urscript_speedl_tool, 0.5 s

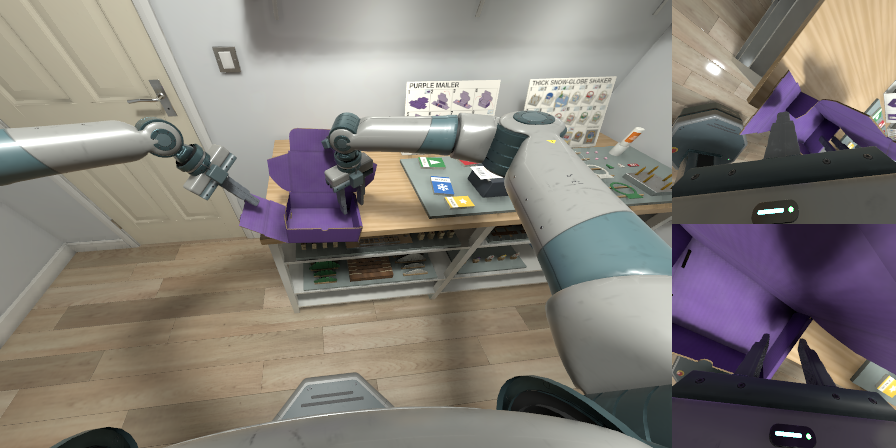R 54 508 525, 12 99 10, 85 -15 51, 54. L -242 452 484, 45 87 20, 47 -42 77, 0. Base. Head -6 49. Camera 1389, 0 75 66, 100 0 0

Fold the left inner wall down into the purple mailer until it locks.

speedl(in_tool([0.012, 0.013, 0.029, 0.14, -0.03, 0.54]), a=5) # right
rq_move(249) # right
speedl(in_tool([0.082, -0.098, -0.015, -0.38, -0.39, 1.08]), a=5) # left
rq_move(255) # left
set_base([0.000, 0.000, -0.001])
set_head([0.00, 0.00])
